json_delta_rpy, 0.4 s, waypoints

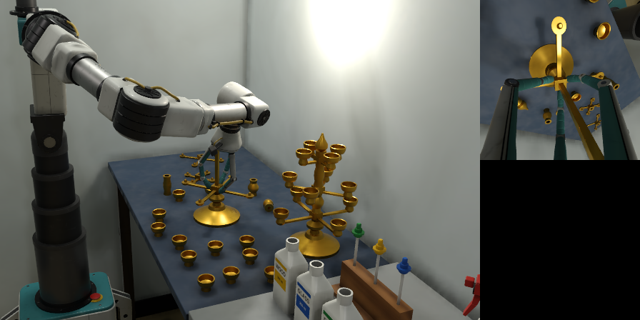R 447 -253 101, -7 29 -95, -22 93 30, 28, tips 0 -21 199, 19 11 200, -15 11 199. Base. Camera -6 -1597 719, 34 87 -35, 93 -35 2

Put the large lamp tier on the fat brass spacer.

{"arm": {"position": {"x": -0.3, "y": 0.5, "z": -1.3}, "rotation": {"roll": 0.0, "pitch": 0.1, "yaw": 0.1}, "grip": 0.23, "thumb": {"thumb_x": 0.0, "thumb_y": -6.3, "thumb_z": 0.0}, "index": {"index_x": 4.7, "index_y": 2.4, "index_z": -0.4}, "middle": {"middle_x": -7.0, "middle_y": 3.7, "middle_z": 0.8}}, "base": {"forward": 0.0, "left": 0.2, "turn_left": 0.0}}
